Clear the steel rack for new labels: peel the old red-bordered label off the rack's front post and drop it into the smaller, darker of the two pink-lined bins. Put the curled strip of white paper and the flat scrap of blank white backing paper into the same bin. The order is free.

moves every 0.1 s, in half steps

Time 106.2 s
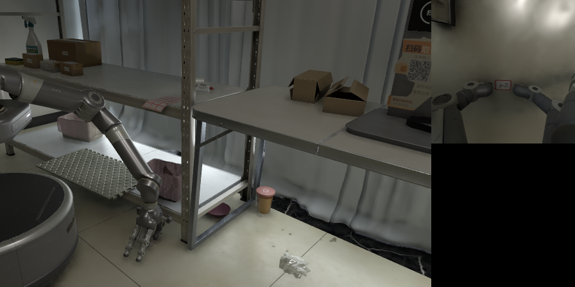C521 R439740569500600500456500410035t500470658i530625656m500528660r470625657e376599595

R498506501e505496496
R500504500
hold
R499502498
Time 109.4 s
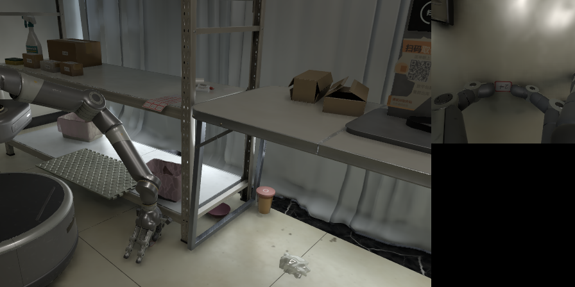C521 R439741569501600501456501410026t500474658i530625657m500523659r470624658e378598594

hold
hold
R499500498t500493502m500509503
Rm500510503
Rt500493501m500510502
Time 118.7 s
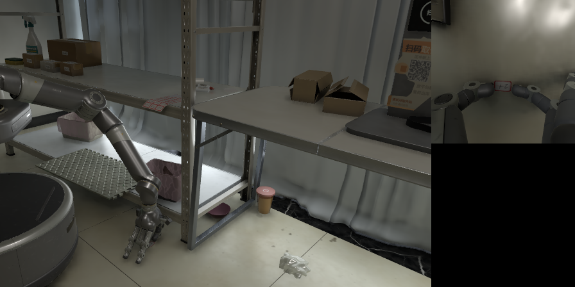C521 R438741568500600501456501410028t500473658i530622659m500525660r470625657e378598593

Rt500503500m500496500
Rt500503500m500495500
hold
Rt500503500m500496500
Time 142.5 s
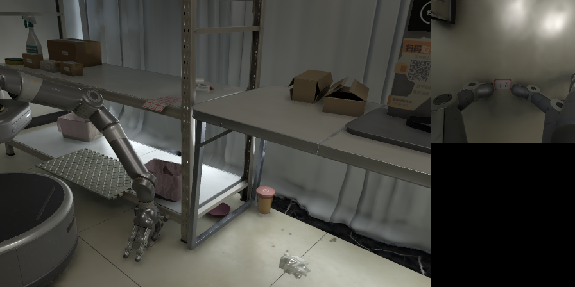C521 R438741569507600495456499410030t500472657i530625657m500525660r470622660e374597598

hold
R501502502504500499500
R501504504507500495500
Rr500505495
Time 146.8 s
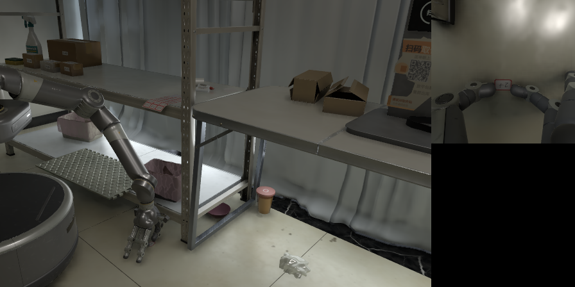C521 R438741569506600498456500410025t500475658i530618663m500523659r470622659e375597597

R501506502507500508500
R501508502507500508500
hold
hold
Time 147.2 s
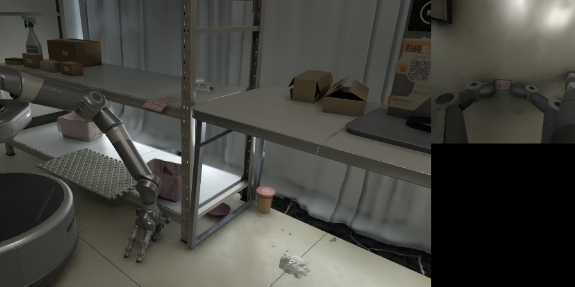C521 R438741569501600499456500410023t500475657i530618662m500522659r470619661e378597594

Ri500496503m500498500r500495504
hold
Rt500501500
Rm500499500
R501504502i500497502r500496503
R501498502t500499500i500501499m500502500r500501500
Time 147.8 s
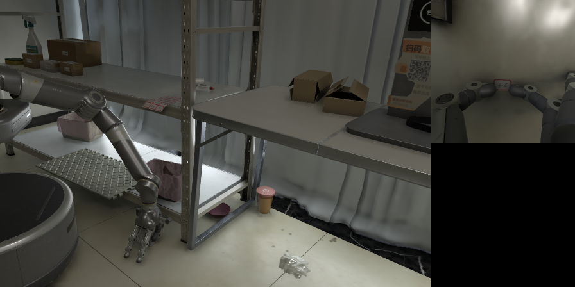C521 R438741569500600499456499410021t500476657i530618663m500520659r470619662e378597594

R504496500504500494500t500497500i500505496m500505500r500503497
R510496498499504485500i500505496m500505501r500505496
R508498497497504486500i500505496r500504496
R504500500t500498500
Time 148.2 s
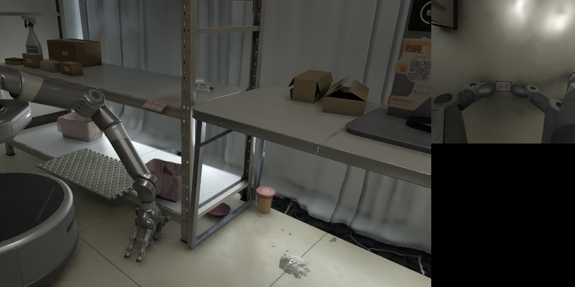C521 R440740569508600498454502411028t500473657i530623658m500525660r470622660e376596597

Rm500501500r500504496
Rr500504496
hold
Rr500505495
hold
R500504500500500500500r500505494
R499506498498500501500
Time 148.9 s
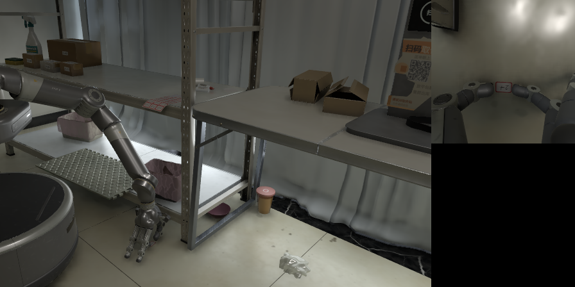C521 R440741569508600498454502411030t500472657i530625657m500526660r470623658e376596596

R499506498r500505494
Rr500505494
Rr500505494
Rr500500498
Rr500500497
Rm500501501r500501497
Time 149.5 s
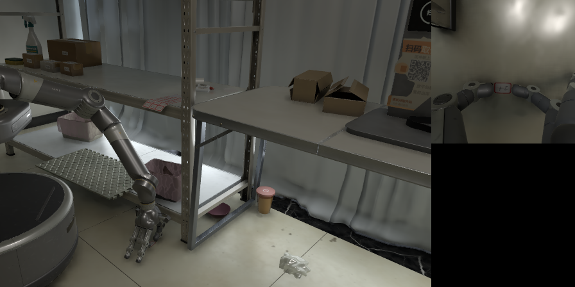C521 R440741568507600497454501411030t500472657i530625657m500525660r470622659e376597596

R501504502r500502496
Rr500503495
Rr500504494
Rm500502501r500505493
Rr500506491
Rr500507490
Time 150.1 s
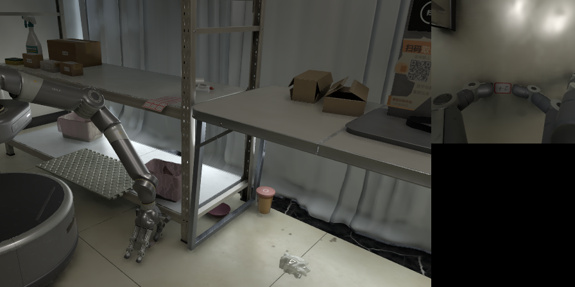C521 R440741568507600497454501411030t500472657i530625657m500526659r470624658e376597596

Rr500508489
Rt500501501r500507491
Rt500505500m500496501r500501499
Rr500498502
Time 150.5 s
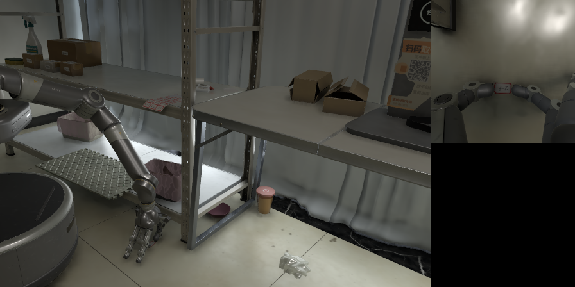C521 R440741568508600497454501411029t500473658i530625657m500525659r470627655e376597596

Rt500504500
Rt500503501m500496501
Rt500499500i500499501m500499500r500499501
Rt500499499i500497502r500498502
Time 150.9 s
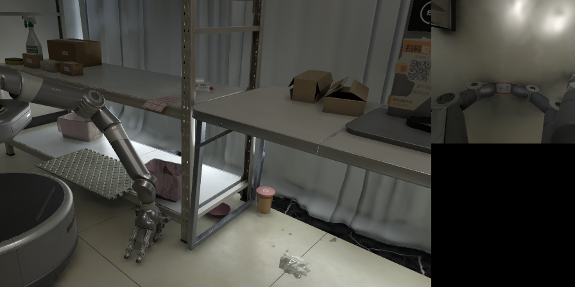C521 R440741568507600497454501411025t500475658i530624658m500524660r470624658e376597596

Ri500496503m500498499r500497502
Rt500500499i500497503m500497500r500497503
Rt500501500i500495504r500496503
Rm500498500r500494505
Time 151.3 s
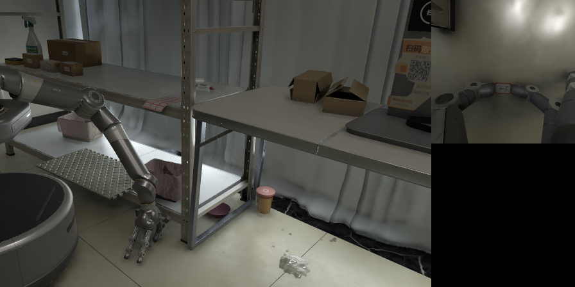C521 R440741568507600497454501411025t500475657i530620661m500523659r470623658e376597596

R500500500500500500500
Ri500498502r500493505
R501502504
R502502506
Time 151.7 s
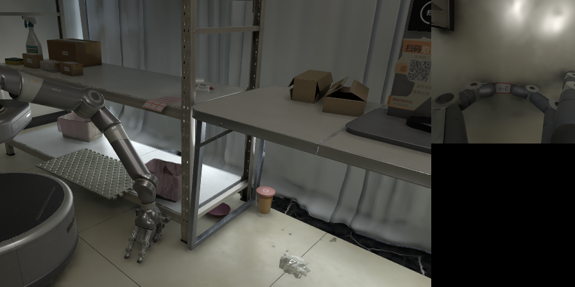C521 R440741568507600496454499411025t500475658i530617664m500523660r470620660e376597596

Ri500502499
hold
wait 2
R501500504i500502498r500497503
R501496504
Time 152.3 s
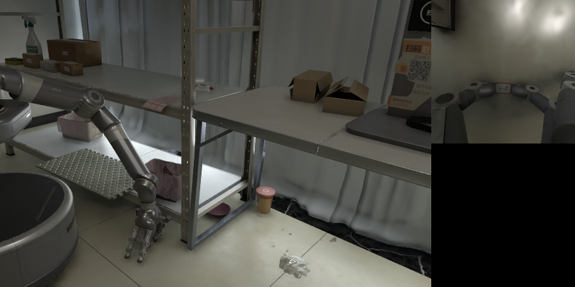C521 R440741568507600496454500411025t500475658i530617664m500523660r470620660e376597596

R501492502i500503497
R497484499
R492474495i500505496r500499501
R486462492502500499500
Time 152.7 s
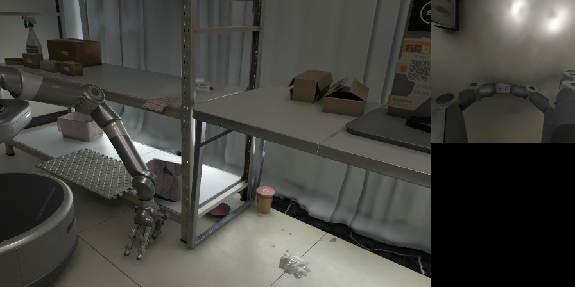C521 R439736568507600497454501411025t500475658i530617664m500523660r470618663e376594598

R482450496503498497500r500501499
R473430502507488495500
R465414509510478492500i500502498e479422540
R462408514512472491500e468426542
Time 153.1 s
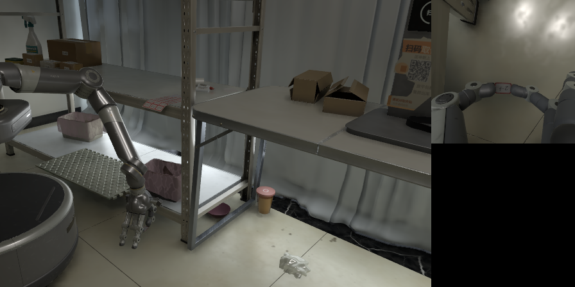C521 R432720569513599504465508407025t500475658i530620662m500523660r470618662e373579605

R461408515512470491500e468430535
R463406516513472489500e467428531
R466406519512472485500
R472408521509472484500
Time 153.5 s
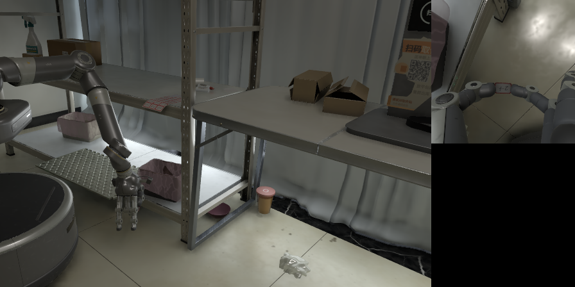C521 R424699573521596516488519403025t500475658i530618663m500523660r470619662e365564613

R479408523508472482500
R484412525507472478500
R489416528506474476500
R491418529504476475500e437476525
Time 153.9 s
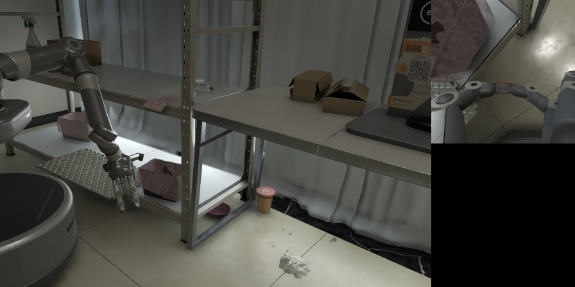C521 R421679578533591526511523403025t500475658i530618663m500523660r470619662e354552618

R493420528504476475500e414506538
R497426533504474475500e409530538
R505432541504474475500e415542529
R516446554501474474500e415550525
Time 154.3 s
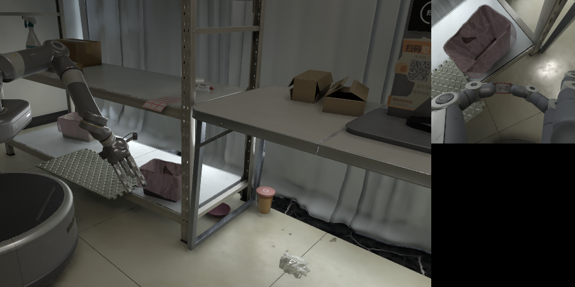C521 R421663587544583534534520408025t500475658i530618663m500523660r470619662e334556625

R528462564499474475500e428558518
R543480576498474477500e436576511
R552496583494476479500e450576504
R555506586492478479500e463568499
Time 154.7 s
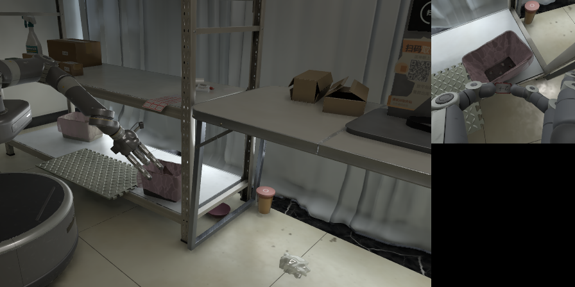C521 R431659604550577541554509416025t500475658i530618663m500523660r470619662e320570628

R555510584493480481500e469586490
R549520576494482485500e481582488
R543530563496488489500
R531532544500494494500
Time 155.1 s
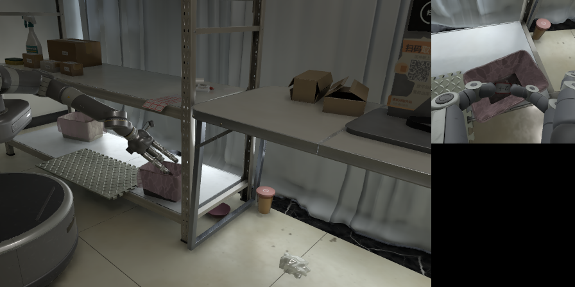C521 R441664620552574543564500423025t500475658i530618663m500523660r470619662e316585626

R518526525
R508516510
hold
R500500500
hold
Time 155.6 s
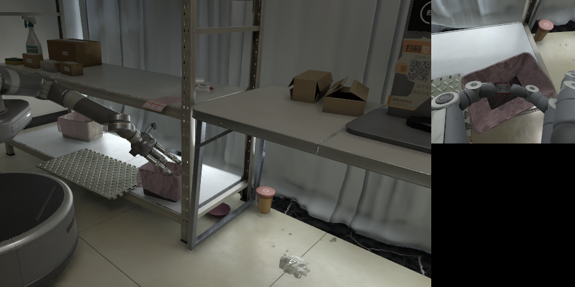C521 R442666622552573544564501423025t500475658i530618663m500523660r470619662e318588625

hold
Rt500501500i500502498m500499500
Rt500501500i500501500m500499500
Rt500498500m500501500
Rt500497500i500501499m500503500
Rt500495500m500505500
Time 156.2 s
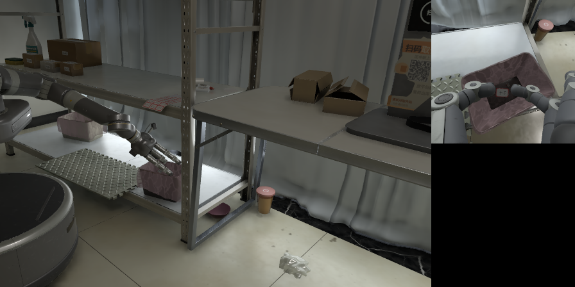C521 R442666622552573544564501423028t500473658i530618663m500525660r470619662e317588625

Rt500494500i500504497m500506500r500503498
Rt500495500i500505496r500505496
Ri500505496m500503500
Rr500502498
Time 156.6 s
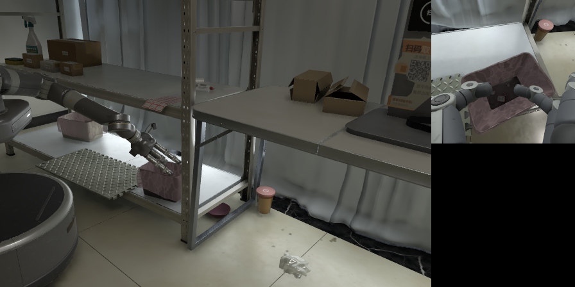C521 R442666622552573544564501423039t500468658i530623659m500530660r470622660e317588625

Ri500502498r500503497
hold
Ri500502498r500504496
Ri500503497
hold
Rr500503497
R496490495500502500500t500495502m500507504
R486470486501504502500t500491508m500510509
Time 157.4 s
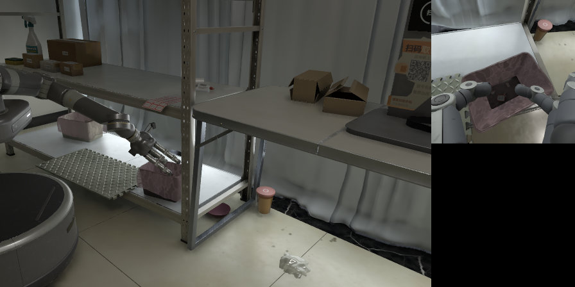C521 R441665621552573544563501422045t500465659i530622659m500534663r470621660e317588625

R473452472502506506500t500494504m500506503
R458440456505512509500t500492510m500510513r500503497
R448438445510518511500t500483513m500514511
R443452438516522513500t500483511m500515509
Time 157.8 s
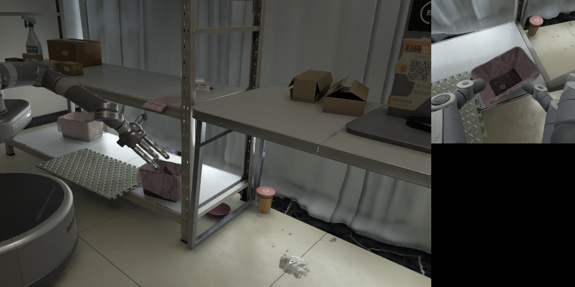C521 R432652611552574542554510416076t500450673i530622659m500550677r470620661e313575628

R442464434519526516500r500503497
R438468431520528518500
R442470436516524520500r500503497
R455474446510518526500r500503497
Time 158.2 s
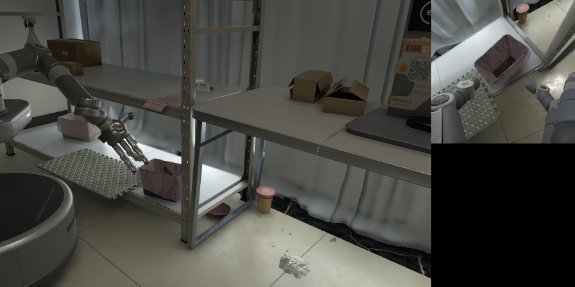C521 R419645596550576542535527410090t500442676i530622659m500555678r470618663e314559628

R463476456505512532500r500506494
R468478459504508535500r500507494
R467480457503506537500
R464478456506506538500r500505496
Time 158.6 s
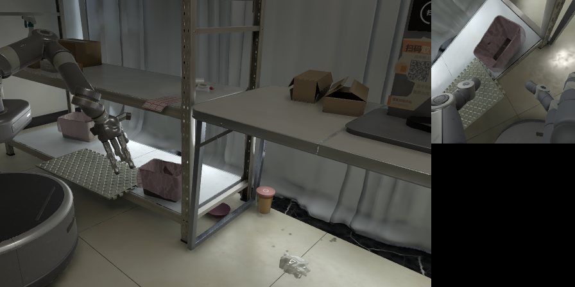C521 R411640587532585542520537409089t500442676i530622659m500555678r470623658e326545625

R464476456507508536500r500502498
R463476452507508536500r500501499e568456471
R464478454508508533500e567464469
R471482462508506527500
